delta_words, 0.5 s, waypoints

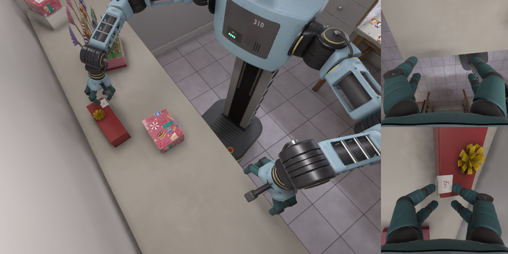R -401 749 506, -25 96 -11, -74 -26 -61, 28, tips 19 -23 130, 19 21 130, -19 21 130, -19 -21 130. L 186 567 94, 0 100 0, -45 0 89, 100, tips 19 58 131, 19 -58 131, -19 -58 131, -19 58 131. Base. Camera 1680, -2 90 43, 100 2 0

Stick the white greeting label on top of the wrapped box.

R right 5 down 2 away 3 close 13t500507501i500494501m500495501r500505501 L right 0 open 1t500500500i500499500m500500500r500500500 B500500500
